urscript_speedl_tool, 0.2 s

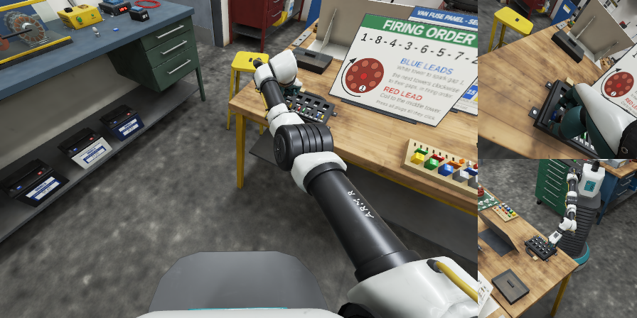R 181 481 649, 0 100 0, 54 0 84, 15, tips 15 25 124, 15 68 126, 7 44 67, -10 41 60, -22 40 54. Base. Camera 530, 0 81 59, 100 0 0

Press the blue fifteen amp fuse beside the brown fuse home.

speedl(in_tool([0.000, -0.001, 0.002, 0.00, 0.00, 0.00]), a=5)
rq_move(210)
set_thumb([0.000, 0.000, 0.000])
set_index([0.003, 0.008, -0.006])
set_middle([0.000, -0.001, 0.008])
set_ring([0.000, -0.001, 0.010])
set_little([0.002, -0.004, 0.007])
set_base([0.000, 0.000, 0.00])
